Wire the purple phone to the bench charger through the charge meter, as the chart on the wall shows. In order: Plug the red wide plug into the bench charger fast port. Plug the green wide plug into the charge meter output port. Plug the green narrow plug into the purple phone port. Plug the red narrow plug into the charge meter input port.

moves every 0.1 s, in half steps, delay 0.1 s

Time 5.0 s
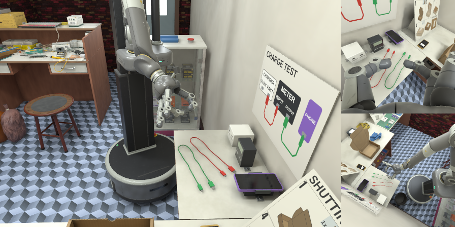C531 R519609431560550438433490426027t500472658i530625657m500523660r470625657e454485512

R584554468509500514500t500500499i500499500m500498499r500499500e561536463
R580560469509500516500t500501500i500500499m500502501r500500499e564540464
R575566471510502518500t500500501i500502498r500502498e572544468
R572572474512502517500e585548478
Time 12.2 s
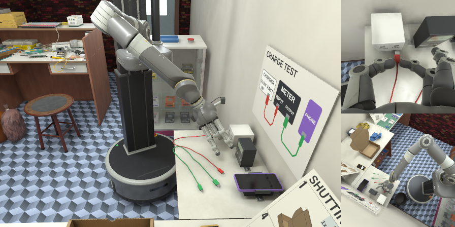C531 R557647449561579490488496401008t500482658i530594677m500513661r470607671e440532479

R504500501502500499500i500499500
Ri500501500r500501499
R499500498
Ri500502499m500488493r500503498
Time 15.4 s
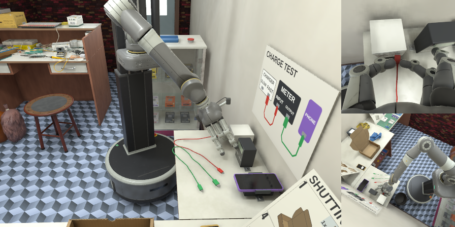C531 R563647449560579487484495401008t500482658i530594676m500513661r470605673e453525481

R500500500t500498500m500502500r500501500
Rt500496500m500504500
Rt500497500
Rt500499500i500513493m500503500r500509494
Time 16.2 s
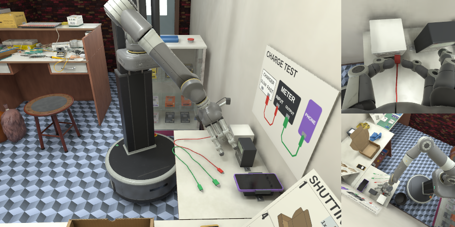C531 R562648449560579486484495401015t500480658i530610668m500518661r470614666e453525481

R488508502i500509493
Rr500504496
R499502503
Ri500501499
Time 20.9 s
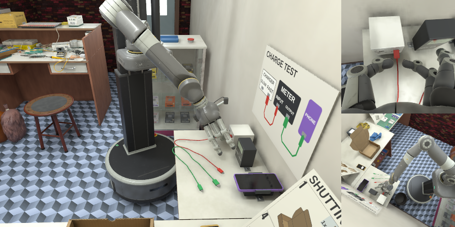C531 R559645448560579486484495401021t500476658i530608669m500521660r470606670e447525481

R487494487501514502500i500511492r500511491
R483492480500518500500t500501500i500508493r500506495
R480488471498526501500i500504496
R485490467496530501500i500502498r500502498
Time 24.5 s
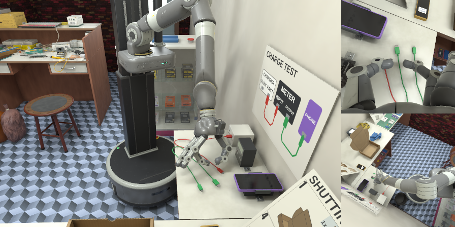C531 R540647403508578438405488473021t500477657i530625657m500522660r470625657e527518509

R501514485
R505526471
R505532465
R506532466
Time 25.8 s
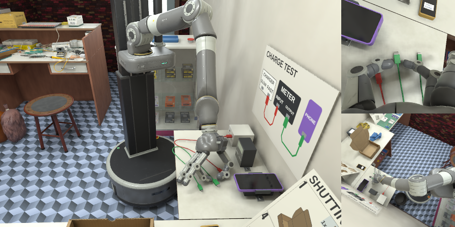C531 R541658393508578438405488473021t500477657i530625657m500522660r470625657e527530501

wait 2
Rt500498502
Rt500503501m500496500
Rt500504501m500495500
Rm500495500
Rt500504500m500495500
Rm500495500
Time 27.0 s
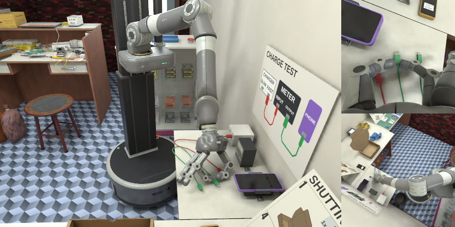C531 R541658393508578438404488473009t500482658i530625657m500514660r470625657e527530501

Ri500494505m500494498r500494505
Rt500504499i500496503m500494498r500494505
Rt500505498m500493497r500494504
Ri500496503r500494505
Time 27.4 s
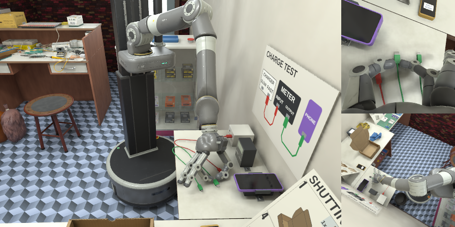C531 R541658393508578438405488473009t500481658i530618662m500513660r470619661e527530501

R501500502t500506497i500495504m500491495r500494505
R501488502i500494504
R501472502500498500500t500507497i500496503m500490495
R503466503500492500500i500497502m500489494
R505470509502486499500t500508496i500496503m500488494r500498501
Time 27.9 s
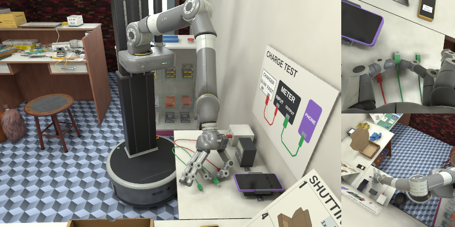C531 R541655393508578438405487472008t500482658i530612667m500513660r470614666e527527502

R505474515504478499500t500508495i500494504m500487493r500496503e470462491
R509476520504470499500t500509495i500494504r500495503e462460487
R510476524504464499500m500486492r500495503
R511476522504464499500t500510495m500485492
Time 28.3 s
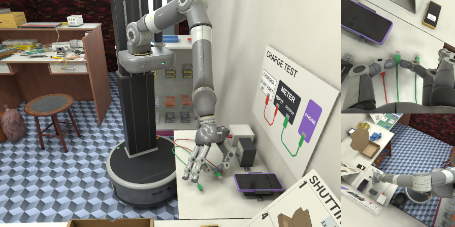C531 R543649397518579441411488457008t500482658i530607670m500513660r470610668e521519501

R511478522504464499500t500510494m500484491r500497502
R512480523504462499500t500511494r500497502
R513484525506462498500t500511493m500483490
R512490523506464498500t500512493m500482490
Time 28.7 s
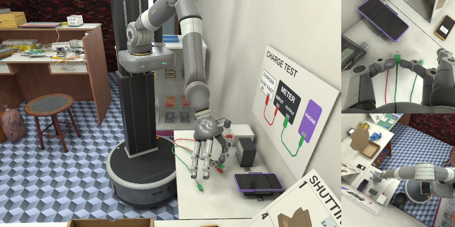C531 R546644402533580450426489434008t500482658i530605672m500513660r470606671e509511496

R511494522504464499500e446492471
R514498523504462499500t500513492i500499500m500481488r500499500e451498474
R512500523506464498500e465506478
R512504523506464498500i500497501m500479487r500498501e482512483
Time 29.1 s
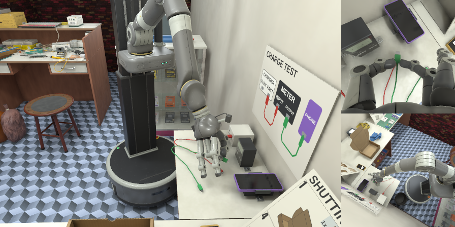C531 R549642407545581463447491416008t500482658i530605672m500513661r470604672e497509491

R514508523504462499500t500514491i500496502r500496502e492516484
R514512523504464499500i500495502m500478486r500495502
R510512518504468499500
R512510517504470499500t500515490i500497502m500477485r500497501
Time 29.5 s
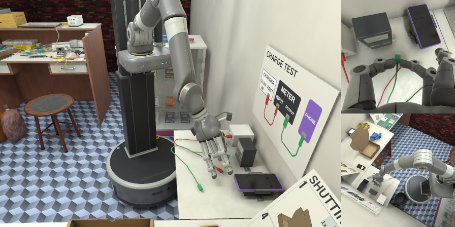C531 R552644413554582479472494404008t500482658i530600673m500513661r470600674e495512487

R515510514504476499500
R520508510502482499500t500516490i500497502m500476484r500498501
R521508508502490499500
R523506505t500513492i500496501m500480488r500496502
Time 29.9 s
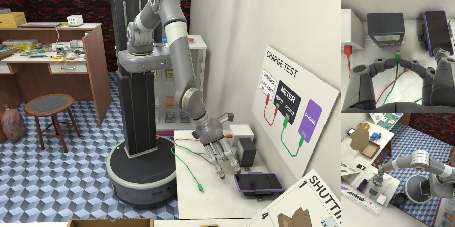C531 R556646416557582491490496401008t500482658i530597675m500513661r470597675e495516485

R517504501t500510494i500496502m500486492r500494503
R510502499t500508495i500497501m500488494r500496502
Ri500499500r500499501
hold
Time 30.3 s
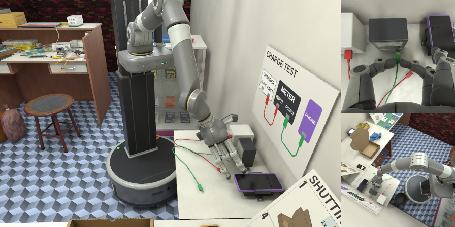C531 R560647417557582492492497400008t500482659i530593677m500513661r470592677e497518485

hold
Ri500502499m500488493r500501499
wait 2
R506500500
R513500500502500499500
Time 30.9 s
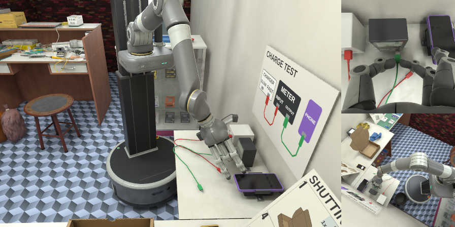C531 R560647417557582492491497400008t500482658i530594676m500513661r470594676e497518485

R515500499
R512498498
R510498499
R509500501
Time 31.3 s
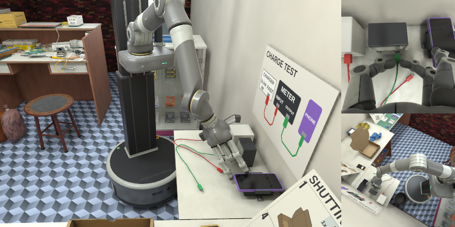C531 R562647416557582493491498400008t500482658i530594676m500513661r470594676e499519485

R509500501m500487492r500501500
Rt500510494m500484491
Rt500512493m500482489
Rt500513492m500480487
Rt500514491m500478485
Rt500516490m500476484
hold
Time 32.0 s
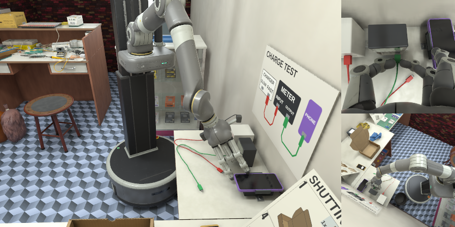C531 R563647416557582493491497400008t500482658i530594676m500513661r470595676e499519485

R511498501
R515498501
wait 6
R506500500
R500500500500500500500t500512493m500481489
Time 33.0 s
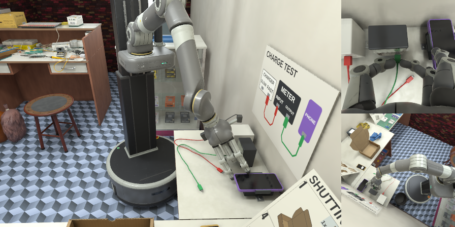C531 R563647416557582493491497400008t500482658i530594676m500513661r470595676e500519485

Rt500504498m500493497
Rt500499500m500501500
Rt500498500m500502500
Rt500496500m500504500
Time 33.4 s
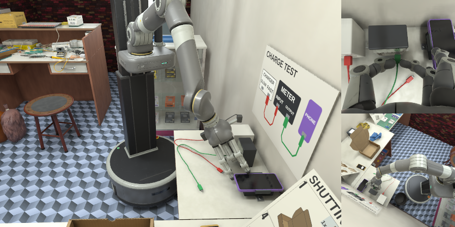C531 R563647417557582493491497400008t500482658i530594676m500514661r470595676e500519485

Rt500497500i500507497m500505500r500507497
Rt500499500i500519490m500503500r500517491
Ri500520489m500501499r500516491
Ri500516490r500515491
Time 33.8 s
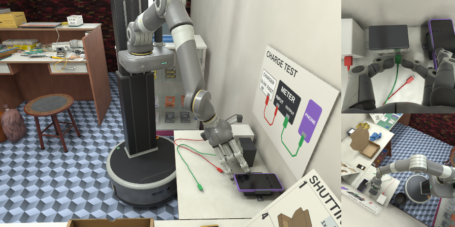C531 R563648417557582493491498400015t500479658i530606670m500518661r470601674e500519485

R497496497495502497500t500501500r500513491
R492500503492504494500r500511492
R491502503492506494500i500502498r500511491
R491504503492506494500i500504496r500506495
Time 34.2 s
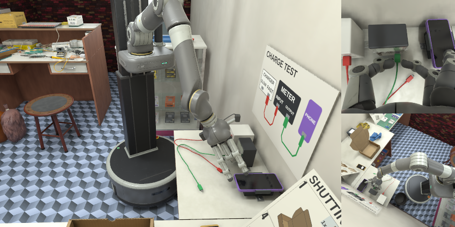C531 R562647417559580489489494401014t500480658i530617663m500518660r470619662e497518485

R494508502494506494500i500506495r500503497
R494510502494504496500r500502498
Ri500504497
R498502501
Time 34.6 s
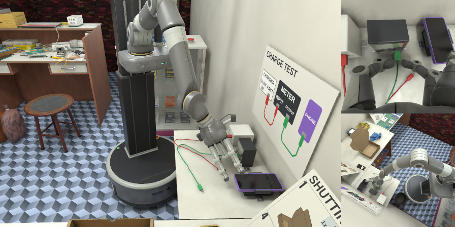C531 R561649417561577483485490402014t500480658i530623658m500518660r470623658e492517483

Rr500501499
hold
Rt500504500m500496500
Rt500505500m500495500
Rt500505500m500495500
Rt500500499m500495500
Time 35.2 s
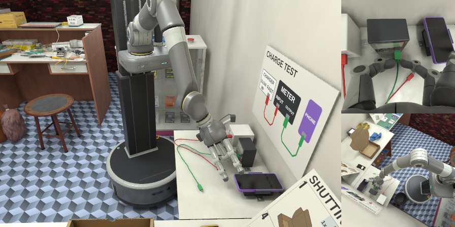C531 R561649417561577483485490402011t500482658i530624657m500516660r470624657e492517483

Rt500504497i500497502m500491495r500498502
Rt500510493i500493506m500483489r500493506
Rt500516490i500492506m500477483r500493506
R506500498i500492506m500477484r500492506
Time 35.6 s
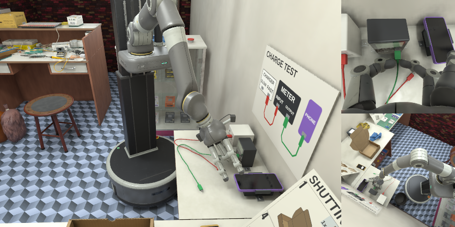C531 R561649417561577483485490402008t500482658i530621659m500514661r470622659e492517483

R511498496t500517490i500492506m500476483r500492506
R518498496i500492505r500492506
R522498495i500492505m500475483r500492505
R526498496i500492505r500492505
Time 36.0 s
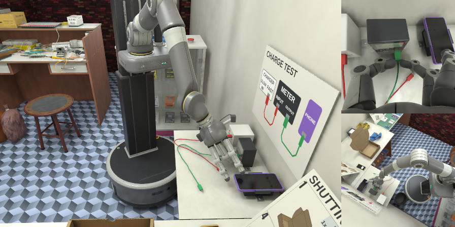C531 R561649417561577483485490402008t500482658i530611667m500514661r470612667e492517483

R526498496i500492505r500492505
Ri500492504r500492505
R518498496i500491504r500492504
hold
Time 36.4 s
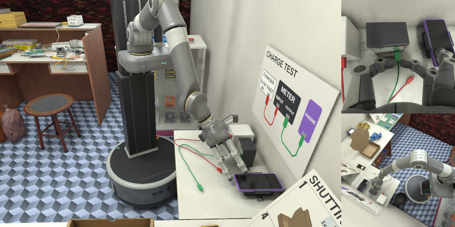C531 R563649416561577483485490402008t500482659i530602673m500514661r470603673e493518483

hold
Ri500498502r500497501
R515500499
R506500500
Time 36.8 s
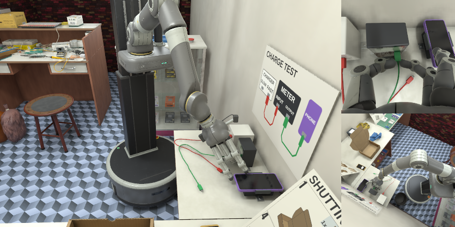C531 R563649416561577483485490402008t500482658i530596675m500514661r470597675e493518483

R496500501500500500500
R496500499
hold
hold
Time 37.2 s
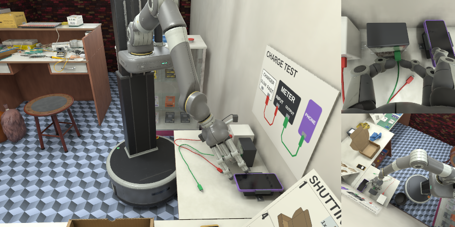C531 R563649416561577483486490402008t500483659i530595677m500514661r470595676e493518483

R497500499
Rt500513492m500480488
Rt500504498m500493497
Rt500499500m500501500
R498500501
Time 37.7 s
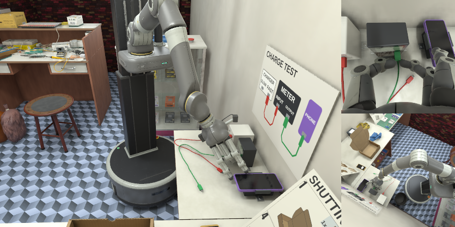C531 R563649416561577483486490402008t500482659i530595677m500514661r470595676e493518483

hold
R500500500i500502499m500501500r500502499
Rt500501499i500516491r500515492
R498496501t500497499i500520488m500504499r500517491
R487482500t500496499i500520487m500504499r500516490
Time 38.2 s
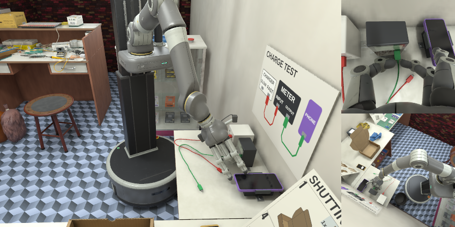C531 R562649416561577483485490402010t500482659i530599675m500515661r470599674e493518483

R476466497500502500500i500515489r500515489
R468466492500512500500t500498500i500510492r500513490
R465478489500522500500i500507495
R465488484500528500500e489476512
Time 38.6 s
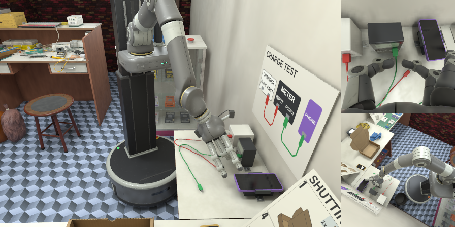C531 R558643415560577480481490402017t500479658i530621660m500519660r470620661e490512485

R462494481500534500500r500502498
R461496479498536501500
R461498479499536503500
R464500480501536502500
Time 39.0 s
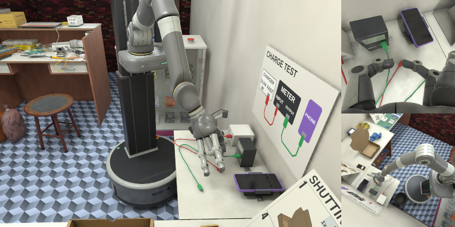C531 R549642411554577466458489410017t500478658i530624657m500519660r470624657e488508487

R465502482501536502500t500501500
R464504480498536501500
R463504478496536501500
R465508478499536503500
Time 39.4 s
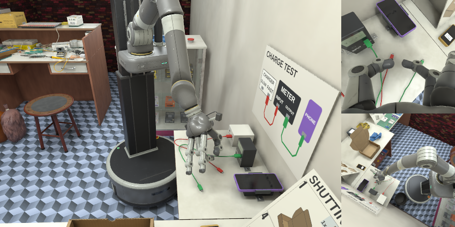C531 R541642406542578453435490425017t500479658i530624657m500519660r470624657e494506491

R465508476499536503500
R463510476499536503500
R465512478497536503500
R470510478496534501500
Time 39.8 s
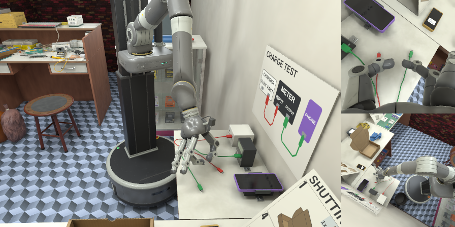C531 R532644401527578444417489445016t500479658i530624657m500519660r470624657e505509496

R473510482498530501500e559530525
R476508485498524501500e549528522
R486506490499516503500e535522516
R494502494499508503500
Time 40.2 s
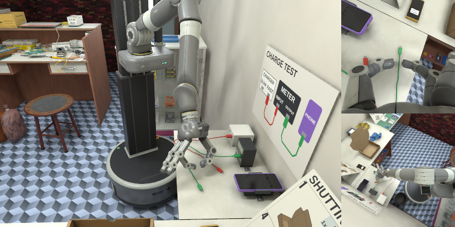C531 R525646397514577438407489464016t500479658i530624657m500519660r470624657e516514500

hold
hold
hold
R501514485
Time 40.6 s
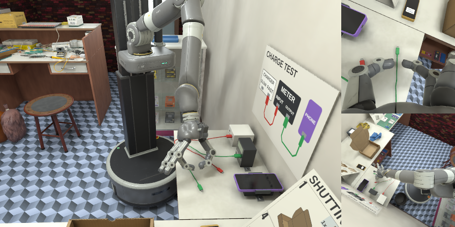C531 R524646397511577437406488468016t500479658i530624657m500519660r470624657e518515501

R505528469e506536481
R505536463e510546478
R506532466e508544479
R503526476e505534484
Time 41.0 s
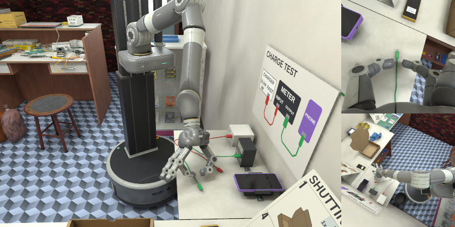C531 R525652391511577438406488468016t500479658i530624657m500519660r470624657e519522497

R502522487e505526490
R502520493e504520494
R503518495e504520494
R499512496e506514498
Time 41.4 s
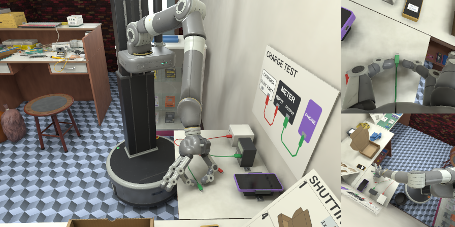C531 R526657387511577438406488468016t500479658i530624657m500519660r470624657e520528494

R497506499500502500500e504506501
Rt500499501e502504499
hold
Rt500498502
